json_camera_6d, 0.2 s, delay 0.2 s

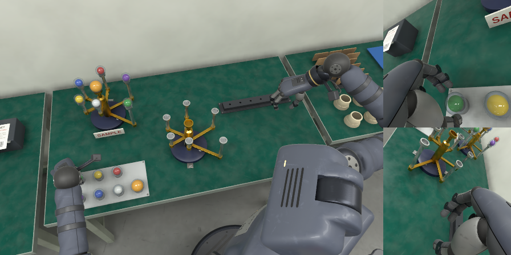R 334 -78 1002, 0 54 84, -100 -5 3, 37, tips 15 21 124, 24 73 125, 6 73 125, -10 41 66, -22 39 59. L -420 178 1015, -1 53 85, 66 63 -40, 45, tips 15 -17 124, 24 -77 125, 6 -77 125, -10 -40 66, -21 -39 60. Base. Camera 1008, 1 -53 -85
{"right": {"position": [0.334, -0.078, 1.002], "rotation": [-0.054, 0.843, -0.535, -0.999, -0.047, 0.027], "gripper": 0.037, "thumb": [0.015, 0.021, 0.124], "index": [0.024, 0.073, 0.125], "middle": [0.006, 0.073, 0.125], "ring": [-0.010, 0.041, 0.066], "little": [-0.022, 0.039, 0.059]}, "left": {"position": [-0.420, 0.178, 1.015], "rotation": [0.749, -0.558, 0.358, 0.663, 0.635, -0.397], "gripper": 0.045, "thumb": [0.015, -0.017, 0.124], "index": [0.024, -0.077, 0.125], "middle": [0.006, -0.077, 0.125], "ring": [-0.010, -0.040, 0.066], "little": [-0.021, -0.039, 0.060]}, "base": [0.000, 0.000, 0.000]}

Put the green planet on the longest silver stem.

{"right": {"position": [0.334, -0.078, 1.002], "rotation": [-0.055, 0.843, -0.535, -0.999, -0.047, 0.027], "gripper": 0.037, "thumb": [0.015, 0.021, 0.124], "index": [0.024, 0.073, 0.125], "middle": [0.006, 0.073, 0.125], "ring": [-0.010, 0.041, 0.066], "little": [-0.021, 0.039, 0.059]}, "left": {"position": [-0.420, 0.188, 1.030], "rotation": [0.749, -0.558, 0.358, 0.663, 0.636, -0.395], "gripper": 0.034, "thumb": [0.015, -0.019, 0.124], "index": [0.024, -0.069, 0.125], "middle": [0.006, -0.070, 0.125], "ring": [-0.010, -0.040, 0.067], "little": [-0.021, -0.039, 0.060]}, "base": [0.000, 0.000, 0.000]}
